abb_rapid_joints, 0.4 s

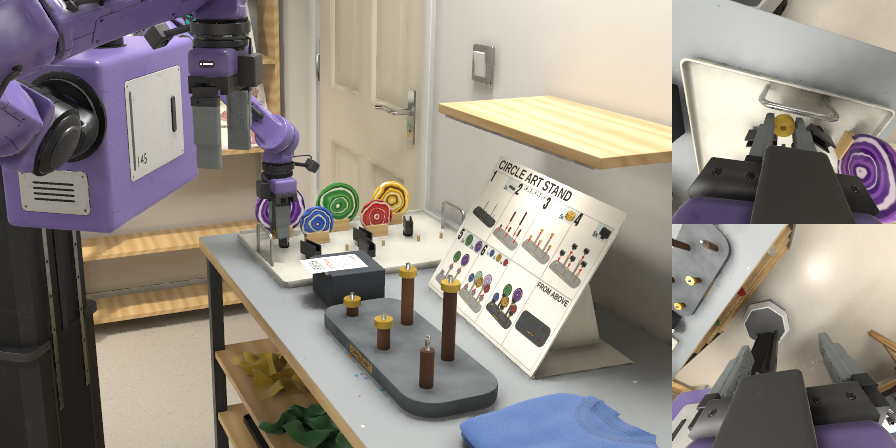R joints 154 70 61 128 78 130 -170, 335 -254 430, 0 0 -100, 0 -100 0, 94. L joints 63 130 71 130 -88 -56 -125, 167 509 73, 1 0 -100, -62 78 0, 28. Torso joints 815. Base. Camera 707 -1243 665, -22 93 -30, 97 23 0
T_ROB_R: MoveAbsJ [153.5,70.0,61.4,127.6,78.4,129.8,-170.4], vmax, fine, tool0;
T_ROB_R: g_MoveTo 94.0;
T_ROB_L: MoveAbsJ [62.7,130.1,71.4,129.9,-88.4,-56.3,-124.6], vmax, fine, tool0;
T_ROB_L: g_MoveTo 28.1;
Set_torso [815.1];
Set_base [0.0,0.0,0.0];

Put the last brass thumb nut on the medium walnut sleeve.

T_ROB_R: MoveAbsJ [153.5,70.0,61.4,127.6,78.5,129.7,-170.3], vmax, fine, tool0;
T_ROB_L: MoveAbsJ [58.4,122.8,90.9,139.2,-79.1,-71.3,-73.7], vmax, fine, tool0;
T_ROB_L: g_MoveTo 20.7;
